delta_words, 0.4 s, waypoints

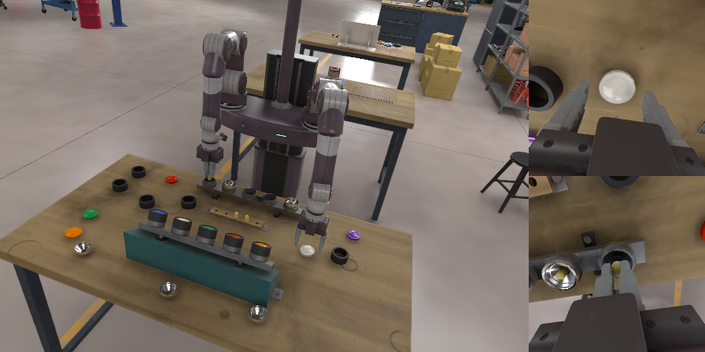R -143 816 1291, 0 100 0, -94 0 34, 12. L 240 867 968, 0 100 -1, -94 0 34, 74. Base. Camera 1752, 5 53 85, 100 -10 0

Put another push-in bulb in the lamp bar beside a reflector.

R down 17 away 2 tipaway 0 close 11 L left 1 down 14 tipaway 0 B500500500
